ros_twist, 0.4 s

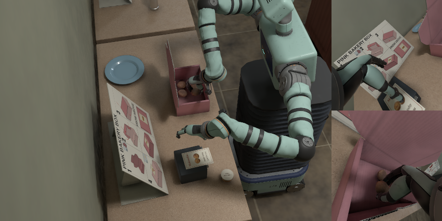R 440 39 60, -4 -7 -100, 82 -57 0, 33, tips 13 14 104, 17 61 106, 3 60 105. L 506 366 182, 4 -24 -97, -96 26 -10, 81, tips 13 10 103, 18 -89 104, 3 -90 105. Base. Camera 643 1239 1496, -3 -61 -79, -99 12 -6

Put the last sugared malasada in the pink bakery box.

right_twist: {linear: {x: -0.006, y: 0.006, z: -0.084}, angular: {x: 0.00, y: 0.00, z: 0.00}}
right_gripper: {position: 0.031}
right_thumb: {thumb_x: 0.000, thumb_y: 0.000, thumb_z: 0.000}
right_index: {index_x: 0.000, index_y: 0.000, index_z: 0.000}
right_middle: {middle_x: 0.000, middle_y: 0.000, middle_z: 0.000}
left_twist: {linear: {x: 0.000, y: 0.000, z: 0.000}, angular: {x: 0.00, y: 0.00, z: 0.00}}
left_gripper: {position: 0.081}
left_thumb: {thumb_x: 0.000, thumb_y: 0.000, thumb_z: 0.000}
left_index: {index_x: 0.000, index_y: 0.000, index_z: 0.000}
left_middle: {middle_x: 0.000, middle_y: 0.000, middle_z: 0.000}
cmd_vel: {linear: {x: 0.000, y: 0.000}, angular: {z: 0.000}}
